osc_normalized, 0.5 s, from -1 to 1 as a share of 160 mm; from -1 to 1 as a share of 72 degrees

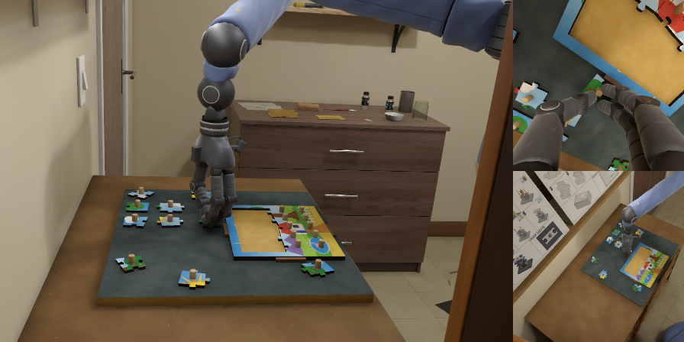R 763 -128 55, 1 1 -100, -55 83 0, 4, tips 0 -14 176, 15 14 178, -15 10 178. Base. Camera 784 990 510, -10 -95 -30, -99 8 7

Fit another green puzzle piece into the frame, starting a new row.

[-0.347, -0.223, 0.164, -0.001, 0.007, 0.033, 0.96, 0.000, 0.000, 0.000, 0.000, 0.000, 0.000, 0.000, 0.000, 0.000, 0.000, 0.000, 0.000]
